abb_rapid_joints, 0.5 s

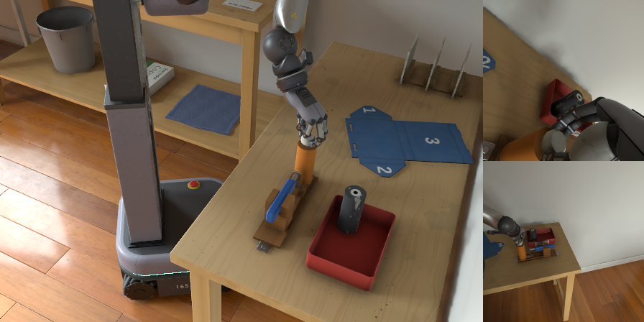R joints 124 -1 -56 133 -41 38 77, 302 -451 136, 0 0 -100, 52 -85 0, 21, tips 12 21 104, 21 54 105, 5 56 105, -8 36 47. Torso joints 805. Base. Camera 37 -1233 773, 12 74 -66, 99 -13 3
MoveAbsJ [123.5,-1.1,-55.6,132.8,-40.7,38.1,76.5], vmax, fine, tool0;
g_MoveTo 21.2;
Set_thumb [12.0,21.0,104.2];
Set_index [20.6,54.0,105.1];
Set_middle [5.5,55.5,104.9];
Set_ring [-8.5,35.8,47.0];
Set_torso [804.7];
Set_base [0.0,0.0,0.0];

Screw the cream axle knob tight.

MoveAbsJ [129.1,0.3,-42.2,116.9,-14.9,-23.9,107.2], vmax, fine, tool0;
g_MoveTo 6.4;
Set_thumb [14.8,40.2,98.2];
Set_index [18.8,44.4,102.2];
Set_middle [4.9,46.1,101.1];
Set_ring [-8.4,35.8,46.9];
